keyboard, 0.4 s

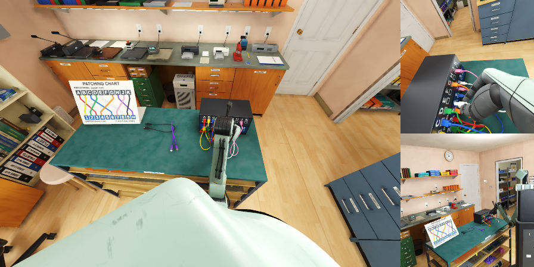R 138 581 506, -29 62 73, 86 51 -10, 0, tips 19 42 149, 22 68 151, 8 54 76, -13 52 68. Base. Head 59 52. Camera 1606, 0 79 62, 100 0 0

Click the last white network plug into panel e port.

> d1 r4 w2 i1 e2 j16 thumb 0 -2 1 index 0 2 1
